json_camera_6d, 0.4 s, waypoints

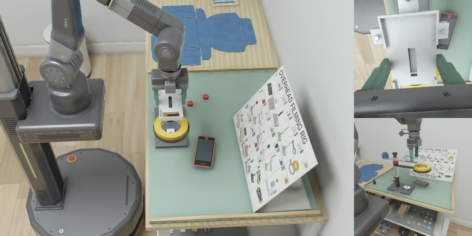R -22 -55 1387, 0 67 75, 100 -4 3, 73. Base. Camera 1285, -1 -66 -75
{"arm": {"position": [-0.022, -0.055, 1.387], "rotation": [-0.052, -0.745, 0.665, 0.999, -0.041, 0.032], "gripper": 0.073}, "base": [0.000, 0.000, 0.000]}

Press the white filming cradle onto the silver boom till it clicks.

{"arm": {"position": [-0.021, -0.053, 1.389], "rotation": [-0.043, -0.745, 0.665, 0.999, -0.035, 0.026], "gripper": 0.063}, "base": [0.000, 0.000, 0.000]}
